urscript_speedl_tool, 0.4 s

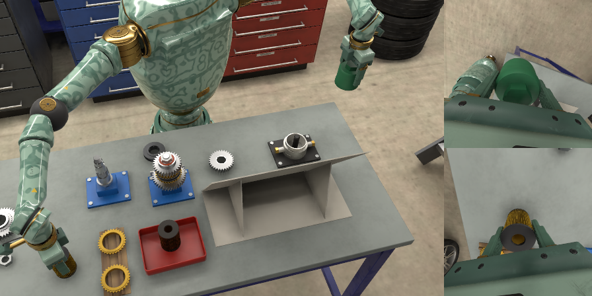R -416 1049 463, 2 100 0, -57 2 82, 56. L 432 925 1064, 0 100 1, 37 1 -93, 77. Base. Camera 1105, 1 78 63, 100 -1 0

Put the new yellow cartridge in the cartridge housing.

speedl(in_tool([-0.039, -0.004, -0.175, 0.00, 0.00, 0.00]), a=5) # right
rq_move(147) # right
speedl(in_tool([0.000, 0.000, 0.000, 0.00, 0.00, 0.00]), a=5) # left
rq_move(98) # left
set_base([0.000, 0.000, 0.000])
